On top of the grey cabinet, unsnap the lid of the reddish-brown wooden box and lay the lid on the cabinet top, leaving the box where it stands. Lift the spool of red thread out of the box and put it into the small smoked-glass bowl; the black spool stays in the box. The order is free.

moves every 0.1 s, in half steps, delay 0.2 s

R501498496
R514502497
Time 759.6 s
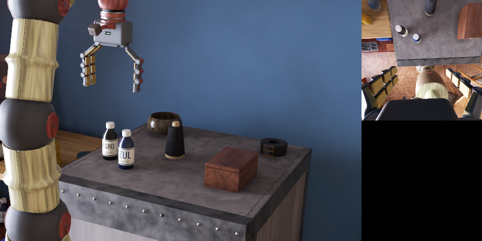C517 R460600639501600500590499457132e434534537

R538508498500500500497
R571516503
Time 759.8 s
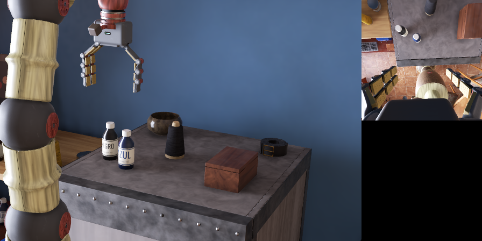C517 R460600639501600500590499457132e434534537

R598524507500500497495
R616532508499500496500
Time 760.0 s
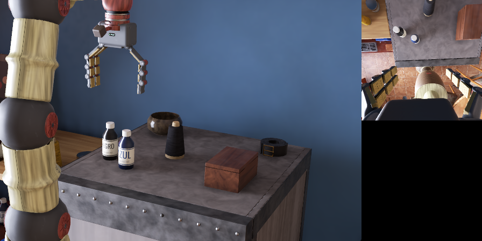C517 R464601639501600500590499457130e435534538

R624534508499500496497
R627534508499500496500
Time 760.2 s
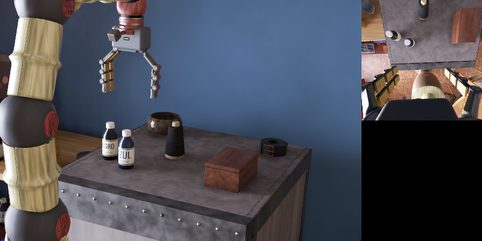C517 R475604640501600500590499457126e437535541

R630534508500500494497
R630534508500500494500
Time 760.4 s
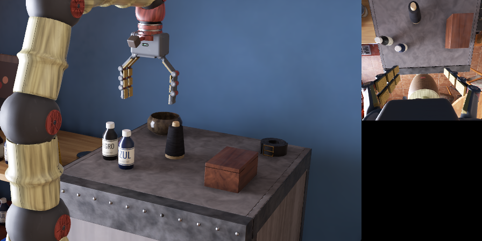C517 R487608642501600499590498457124e440536546

R629534507500500494500
R627534508500500494500
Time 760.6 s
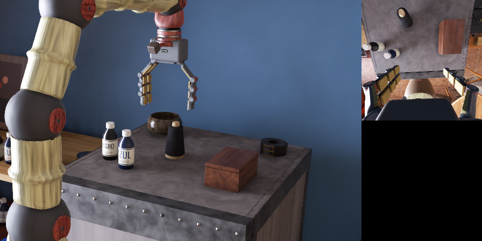C517 R500612643502600498590497457121e445537552

R624534508500500494495
R616538508500500494500
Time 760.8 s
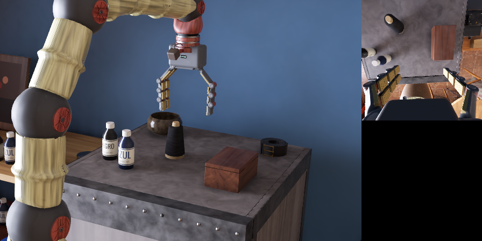C517 R513615644503600498590496457121e450539557

R603544507500500494500
R585556505500500494500
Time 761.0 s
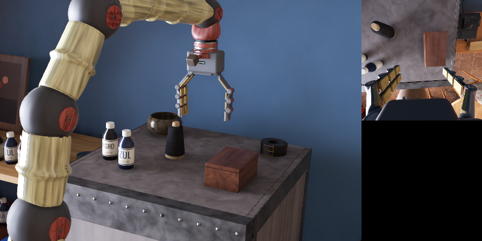C517 R525619645504600497590495457116e457542562

R565566503500500494500
R542566503
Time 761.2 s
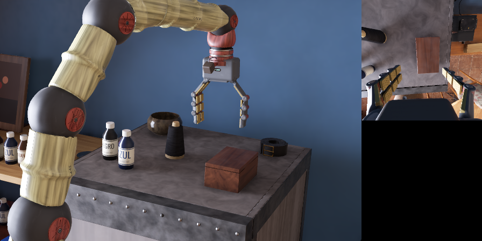C517 R535624647505600497590494457116e463545567

R524556501499500496500
R508538500
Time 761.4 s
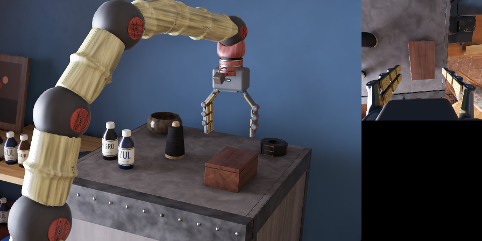C517 R542631647506600497590493457116e467548570

R501518499
R499502499
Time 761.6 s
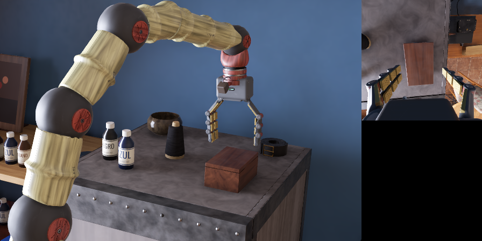C517 R544638647507600496590492457116e470551572

hold
hold
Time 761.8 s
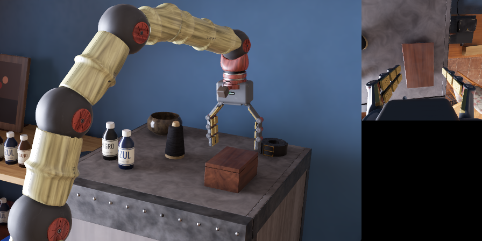C517 R544639647507600496590492457116e470551572

hold
hold
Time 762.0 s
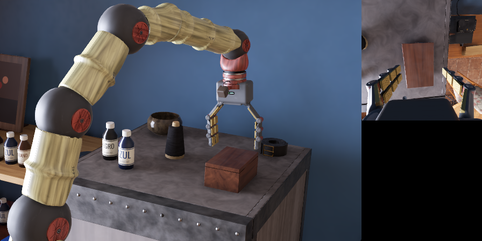C517 R544639647507600496590492457116e470551572

R496496499
R494494497
hold
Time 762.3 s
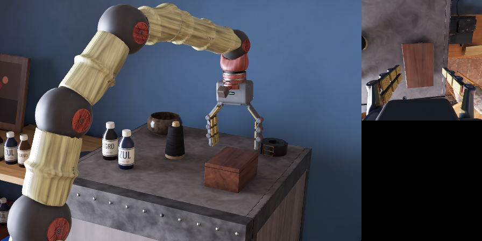C517 R544639647507600496590492457116e470551572

hold
hold
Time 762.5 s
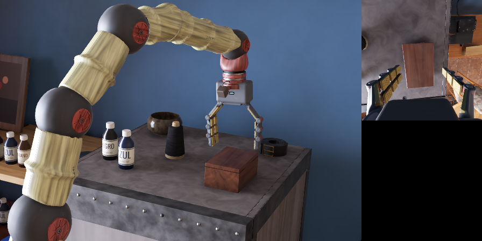C517 R544639648507600496590492457116e470551572

hold
R494510497501500499500
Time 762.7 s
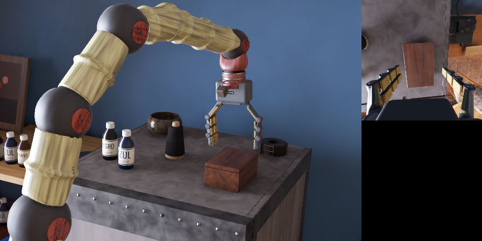C517 R544638647508600496590492457116e470551572

R492524497
R490532499
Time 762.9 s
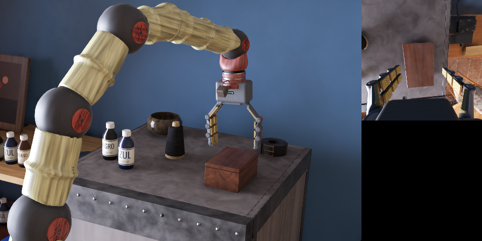C517 R544639647508600497590492457116e470550572

R493530499
R496528499
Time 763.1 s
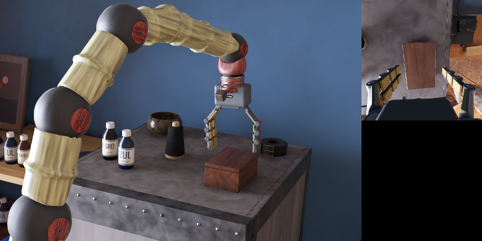C517 R543642647508600497590491457116e470550572

R500524497
R500512497
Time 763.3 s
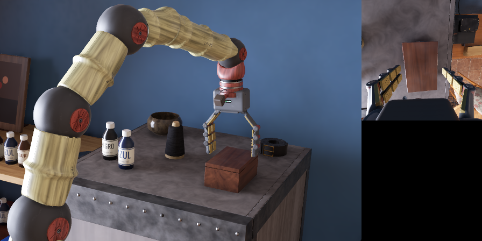C517 R543645647508600497590491457116e470551572

hold
hold
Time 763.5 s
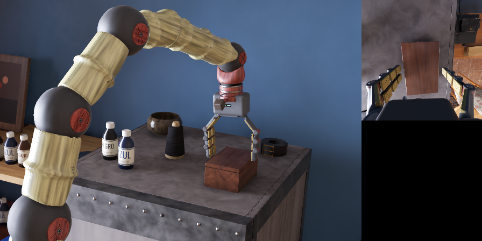C517 R543648648508600497590491457116e470552573

R497496497500500500480
hold
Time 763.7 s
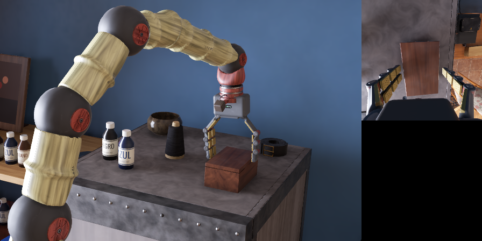C517 R543648647508600497590491457116e470552573

hold
hold
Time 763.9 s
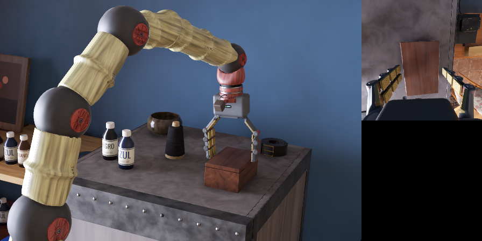C517 R543648647508600497590491457116e470552573

R497498497
hold
hold
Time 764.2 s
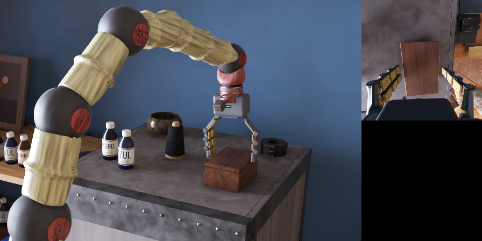C517 R543648648508600497590491457114e470552573

hold
hold
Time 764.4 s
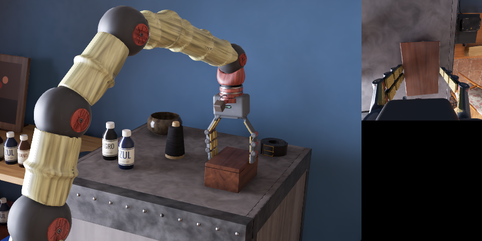C517 R543648647508600497590491457101e470552573

hold
hold
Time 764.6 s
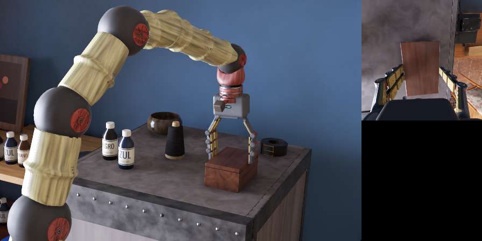C517 R543648647508600497590491457100e470552573

hold
R490496501
R483494506
R475484509
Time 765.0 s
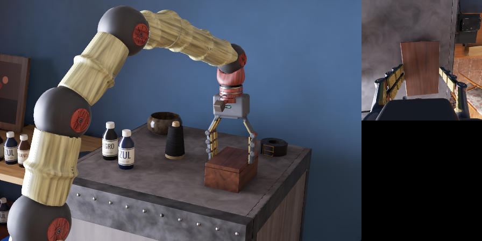C517 R543648648508600497590491457100e470552573

R469472509
R456470507
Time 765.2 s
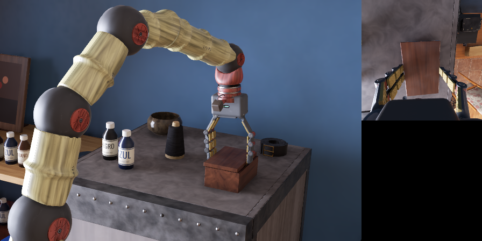C517 R541648649508600497590491457100e469551573

R441478506
R415486506500500503500
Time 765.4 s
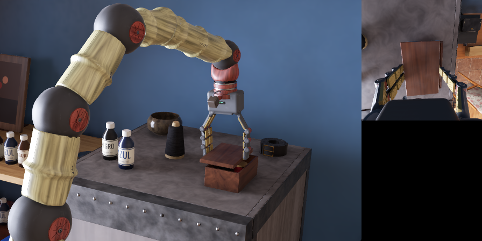C517 R538645649508600497590491457100e468551572

R397488507501500504500
R391492507
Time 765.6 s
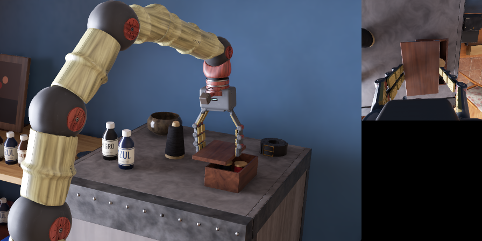C517 R529643650508600497590491457100e463548570

R400494507501500504500
R417506504
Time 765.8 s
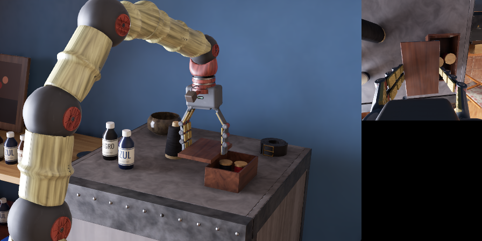C517 R521643651507600497590492457100e460547569

R436524504501500504500
R462546502501500504500
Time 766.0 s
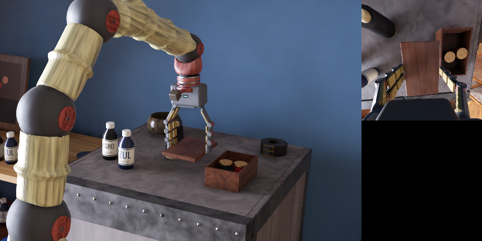C517 R511643652507600498590493457100e455545567

R480562500501500504500
R494566497
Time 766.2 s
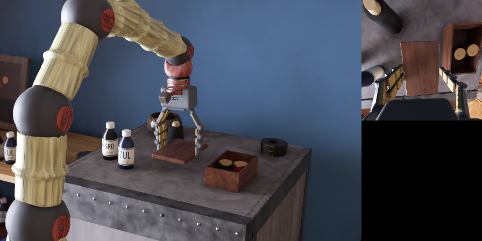C517 R505646652506600498590494457100e453544566

R500558494501500501500
R501540496
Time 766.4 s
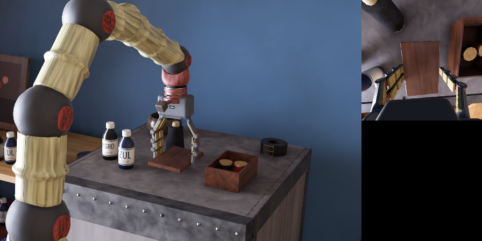C517 R504655653504600498590495457100e454546568

R500526494
hold
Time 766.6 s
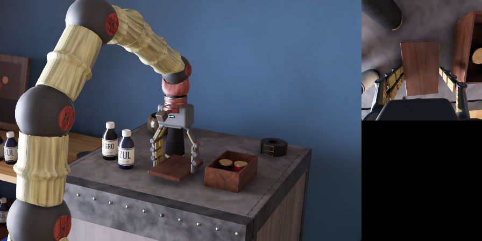C517 R504659653504600498590496457100e454547569

R500500497
hold
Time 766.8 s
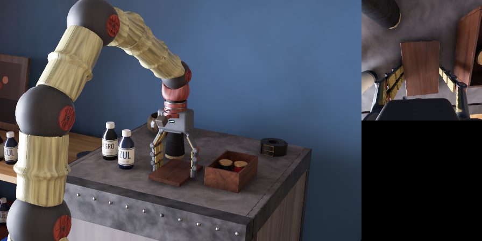C517 R504662653504600498590496457100e455548570

hold
hold
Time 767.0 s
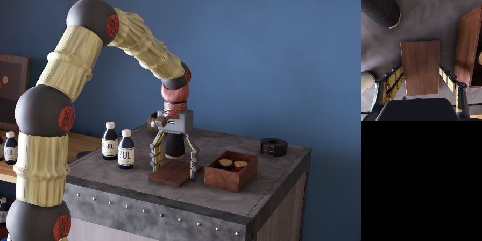C517 R504662653504600498590496457100e455548570

R501496496
R503496494
R504496493
